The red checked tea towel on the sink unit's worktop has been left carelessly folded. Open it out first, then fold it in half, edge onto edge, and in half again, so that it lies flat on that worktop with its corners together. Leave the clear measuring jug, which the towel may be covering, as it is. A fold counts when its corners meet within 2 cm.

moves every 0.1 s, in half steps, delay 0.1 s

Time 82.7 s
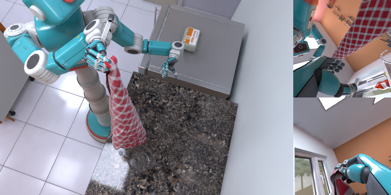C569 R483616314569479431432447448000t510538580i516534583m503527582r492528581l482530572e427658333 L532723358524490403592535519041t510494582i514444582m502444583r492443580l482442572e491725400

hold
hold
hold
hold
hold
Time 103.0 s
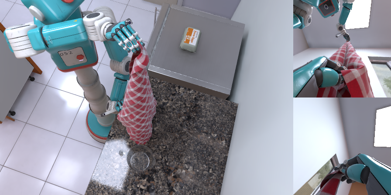C569 R500614324571512431510401493000t509539579i516533583m503528582r492528581l482530572e421639343 L485723317544452424491582443000t510474583i515467583m502470584r492471580l483470572e479727375

hold
hold
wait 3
Le482506504
Le470508509
Le468508508
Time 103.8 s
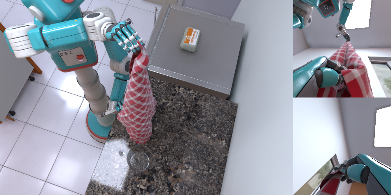C569 R500614324571512431510401493000t509539579i516533583m503528582r492528581l482530572e421639343 L485723317544452424491582443000t510474583i515467583m502470584r492471580l483470572e476728376

Le470506505
Le471504502
L492496510501498497500
R496500500500502500500 L483494522500498493500
R494502499499502503500 L472488541501496487500
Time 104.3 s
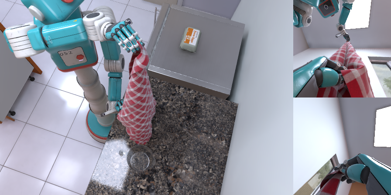C569 R500614324571512431510401493000t509539579i516533583m503528582r492528581l482530572e421639343 L484722318544452424493582443000t510474583i515467583m502470584r492471580l483470572e471730380

R493504497499502503500 L457484560503494482500
R491504496501502502500 L456482577508490476500
R491506496501504502500 L466480589517484471500e504498604
R492508495501504502500 L494480596527480471500e513484619
R494510494504504502500 L522480592535476473500
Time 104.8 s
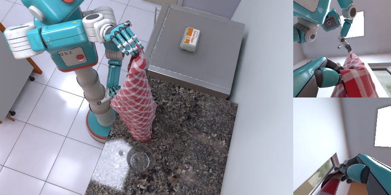C569 R499616323569514429512401492000t509539579i516533583m503528582r492528581l482530572e420639342 L476719336541451423514587452000t510474583i515467583m502470584r492471580l483470572e472730405

R494510494506504501500 L546482582538472478500
R495510496 L563482571539470483500
R495510496503502501500t507526477 L575482557534468490500
R493508497503502501500 L584482540526468496500
R492508498503500501500 L588484528521466499500
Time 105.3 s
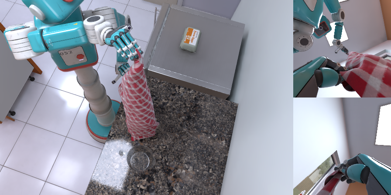C569 R499619321567517428513402488000t509539579i516533583m503528582r492528581l482530572e420640341 L493715355555470422535593489000t510474583i515467583m502470584r492471580l483470572e478718427

R492508498503500501500 L593484520515466502500
R494508499 L593484517514466503500
R496508500502500503500 L593484517513466501500
R496508500 L596484518514466503500e517496497
R494508501503500501500 L596482518512466504500e519498493
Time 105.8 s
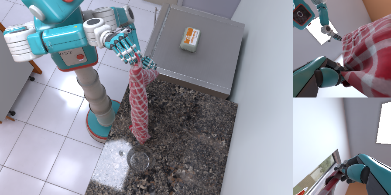C569 R499621320567520428514402486000t509539579i516533583m503528582r492528581l482530572e419640340 L518711360577480439534593513000t510473583i515467583m502470584r492471580l483470572e481715429

R492506498503500501500 L590472519510470508500e520496494
R486506492504498502500 L583460524506478513500
R477504486505496504500 L573444530498488520500
R472500482505494504500e473494486 L560428536490496525500
R467498478507492503500e470494486 L543416539489506531500
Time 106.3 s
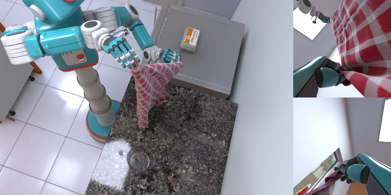C569 R496623318568524431517403483000t509539579i516533583m503528582r492528581l482530572e415640337 L542701366588493454519595523000t510473583i515467583m502470584r492471580l483470572e485712430

R465496475508492505500 L529410543488514533500e489488516
R466494472508490505500 L509408549492522536500e476496515
R468490471506488506500 L489408554498530534500e474480526
R471490469506488506500 L471414551506534532500e479484520
R475490471505488504500 L462424549510534527500e486494508
